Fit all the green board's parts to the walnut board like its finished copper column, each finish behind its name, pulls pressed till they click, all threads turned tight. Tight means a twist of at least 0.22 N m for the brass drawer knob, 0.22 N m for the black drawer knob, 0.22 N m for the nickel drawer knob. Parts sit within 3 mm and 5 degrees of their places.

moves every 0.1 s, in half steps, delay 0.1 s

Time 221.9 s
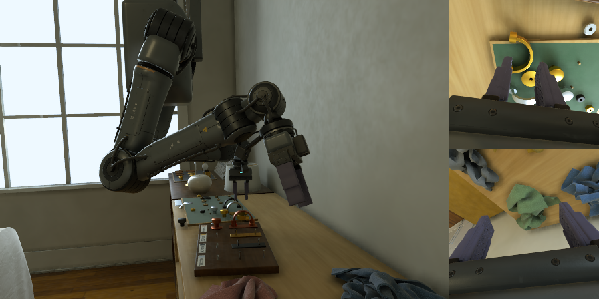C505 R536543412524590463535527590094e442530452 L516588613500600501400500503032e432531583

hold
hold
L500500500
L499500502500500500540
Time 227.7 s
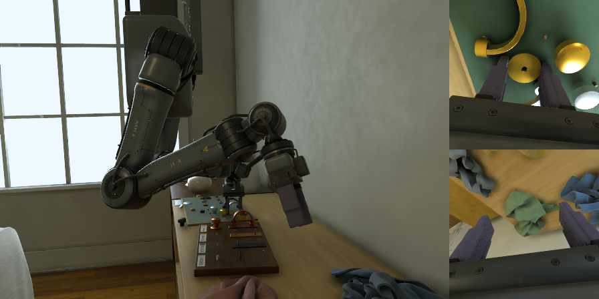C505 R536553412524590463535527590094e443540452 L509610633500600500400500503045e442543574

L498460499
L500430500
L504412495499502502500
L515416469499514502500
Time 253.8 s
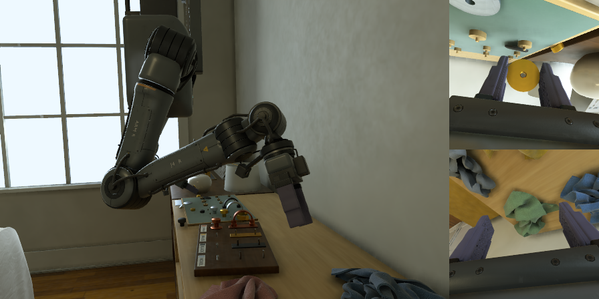C505 R536553412524590463535527590094e443540452 L460599707576554536458498591045e418530617

L496524505
L500518500
hold
hold
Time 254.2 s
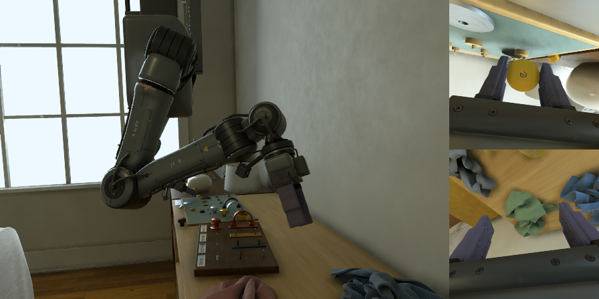C505 R536553412524590463535527590094e442540452 L460602708577553536458500591045e418529620

hold
L500502500
L500506500
L500510500
L500510500
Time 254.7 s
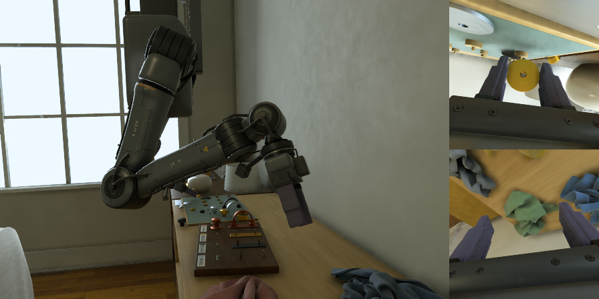C505 R536553412524590463535527590094e442540452 L459603708577553536458500591045e419528621

L500510500
L499510502
L499510502
L500508500
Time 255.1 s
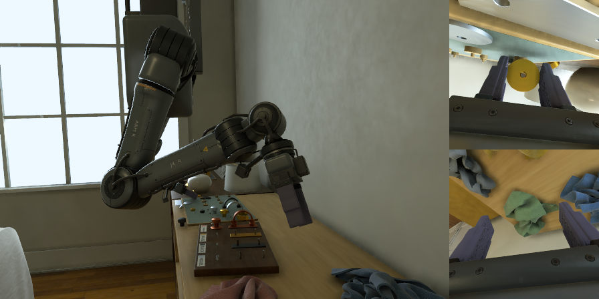C505 R536553412524590463535527590094e442540452 L459605708577553536458500591045e419528623

L500506500
L500504500
hold
hold
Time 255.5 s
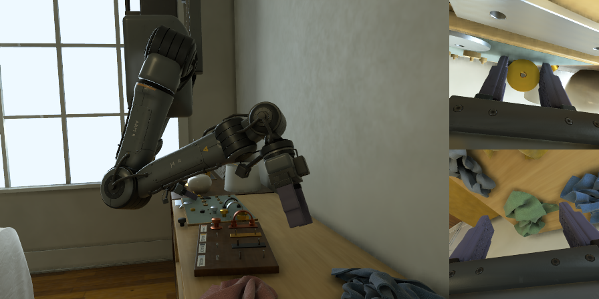C505 R536553412524590463535527590094e442540452 L459606708577553536458500591045e420527624

L500502500500498500517
hold
hold
hold
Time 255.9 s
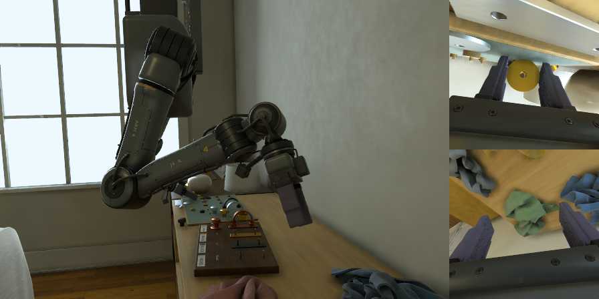C505 R536553412524590463535527590094e442540452 L459607708577553537457500590056e420528624

hold
hold
hold
hold
L500482500
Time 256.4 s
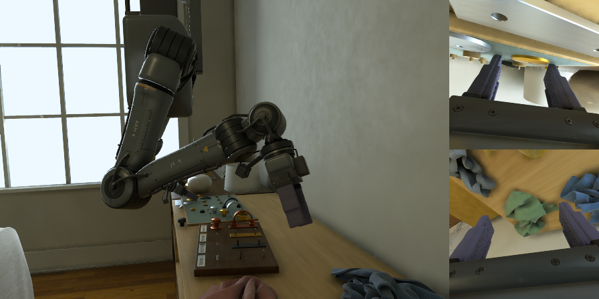C505 R536553412524590463535527590094e442540452 L459607708577553536457500590062e420528624

L500466500497500503500
L498472499489500522500
L497486497481500542500e489506475
L494496498474500556500e493496502
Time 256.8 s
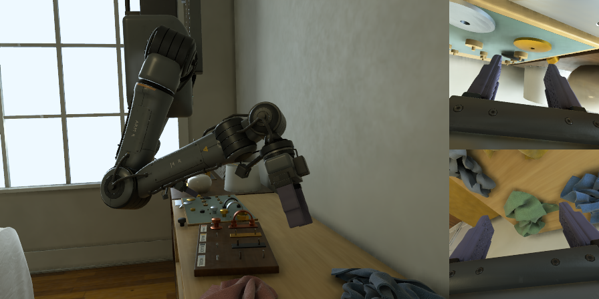C505 R536553412524590463535527590094e442540452 L459602708570563533457500590062e417529617

L491502498471500564500
L490504497469500565500
L489502494469502563500
L491500495474502554500
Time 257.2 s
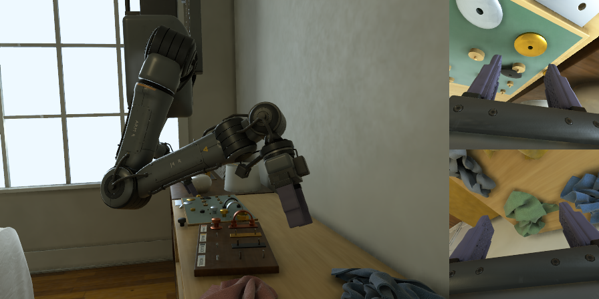C505 R536553412524590463535527590094e442540452 L457602707532594515457500590062e418524628

L491498498480500543500
L493498496485500531500
L494498498489500522500
hold
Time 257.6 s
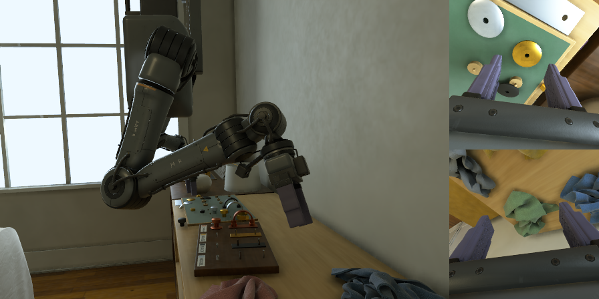C505 R536553412524590463535527590094e442540452 L455601706503600502457500590062e424519640

hold
hold
hold
L497512503
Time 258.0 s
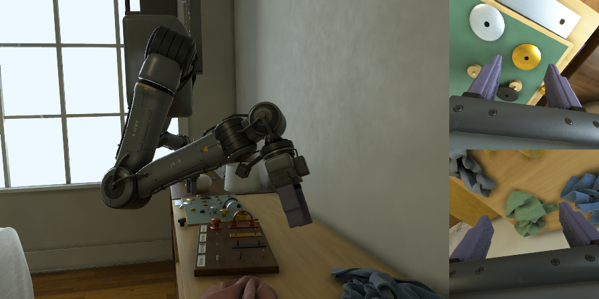C505 R536553412524590463535527590094e442540452 L455601706500600500457500590062e425519640

L495524503
L496528499
L498528499
L500524500
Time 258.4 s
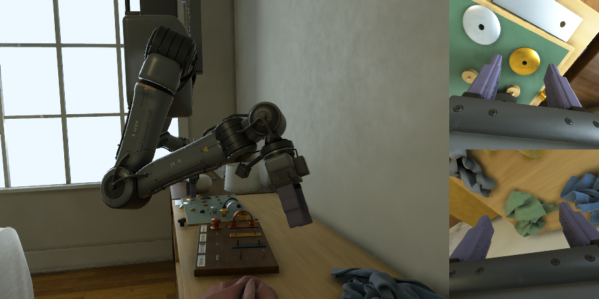C505 R536553412524590463535527590094e442540452 L454606706500600500457500590062e426519640

L500518500
L500510500
hold
hold
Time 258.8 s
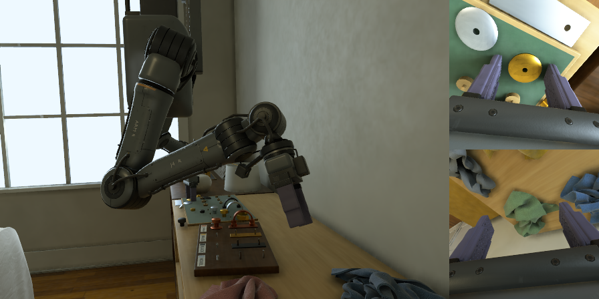C505 R536553412524590463535527590094e442540452 L454610706500600500458500591062e426520640

L500502500500500500460
L500502500500500500460
L500502500500500500460
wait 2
L500502500500500500460
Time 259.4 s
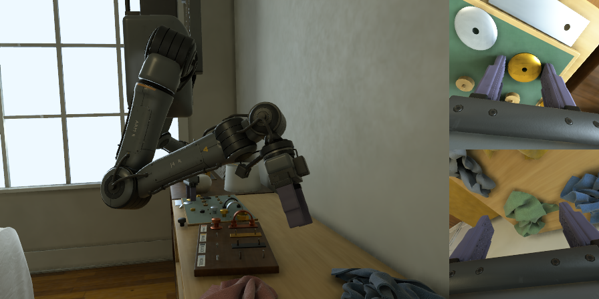C505 R536553412524590463535527590094e442540452 L454610706500600500458500591045e426520641

L500502500500500500490
L500502500500500500490
L498502499500500500490
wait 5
L500482500
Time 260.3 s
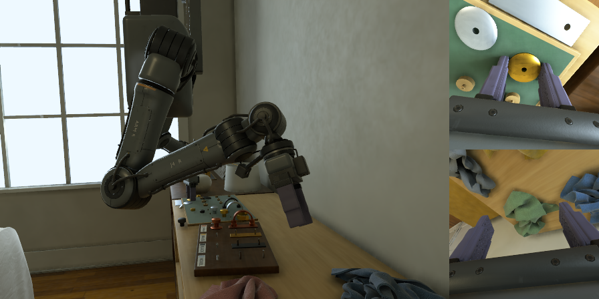C505 R536553412524590463535527590094e442540452 L454610706500600500458500591045e426520641

L503460497
L515434489e472476508
L529418477500506500500e459454521
L550428458499526502500e461446525
